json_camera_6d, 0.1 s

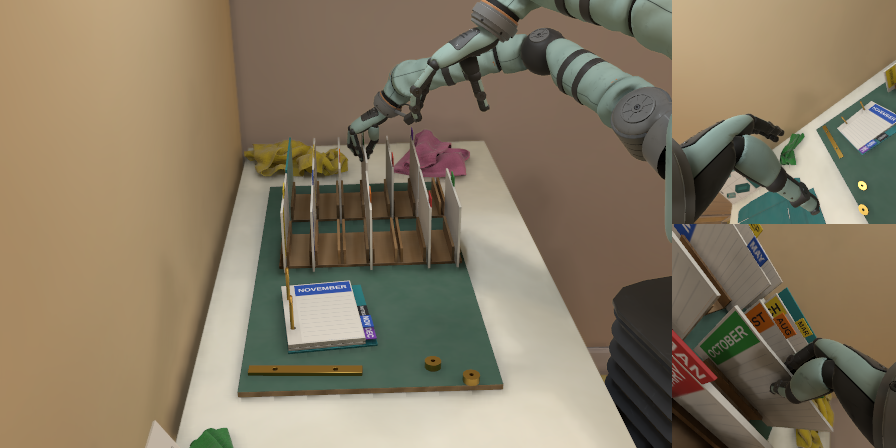R 62 -154 1825, 3 81 59, -100 3 0, 0, tips 12 33 104, 21 43 106, 5 44 104. L 158 -161 1133, 3 90 44, 97 -13 19, 81, tips 13 10 103, 18 -89 104, 3 -90 105. Base. Camera 800, -3 -90 -44
{"right": {"position": [0.062, -0.154, 1.825], "rotation": [0.019, 0.589, -0.808, -0.999, 0.034, 0.001], "gripper": 0.000, "thumb": [0.012, 0.033, 0.104], "index": [0.021, 0.043, 0.106], "middle": [0.005, 0.044, 0.104]}, "left": {"position": [0.158, -0.161, 1.133], "rotation": [-0.226, -0.418, 0.880, 0.973, -0.128, 0.190], "gripper": 0.081, "thumb": [0.013, 0.010, 0.103], "index": [0.018, -0.089, 0.104], "middle": [0.003, -0.090, 0.105]}, "base": [0.000, 0.000, 0.000]}

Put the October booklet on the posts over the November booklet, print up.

{"right": {"position": [0.061, -0.193, 1.805], "rotation": [0.020, 0.590, -0.807, -0.999, 0.035, 0.000], "gripper": 0.000, "thumb": [0.019, 0.070, 0.080], "index": [0.013, 0.022, 0.094], "middle": [0.004, 0.027, 0.094]}, "left": {"position": [0.159, -0.161, 1.132], "rotation": [-0.226, -0.419, 0.880, 0.974, -0.127, 0.190], "gripper": 0.081, "thumb": [0.013, 0.010, 0.103], "index": [0.018, -0.089, 0.104], "middle": [0.003, -0.090, 0.105]}, "base": [0.000, 0.000, 0.000]}
